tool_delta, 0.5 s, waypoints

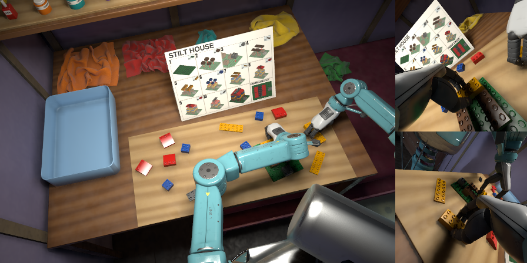R 395 1041 523, 0 100 0, -87 0 -49, 25, tips 15 26 124, 23 67 125, 6 66 125. L 223 1011 474, 1 100 3, 37 2 -93, 25, tips 16 -27 124, 24 -67 125, 7 -66 124. Base. Camera 1851, -6 89 46, 100 7 0

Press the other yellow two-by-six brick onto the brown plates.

R499499501500500502485t503529490i499484495m500484494 L498501517498499500485t503462484i497520494m499517493 B500501500
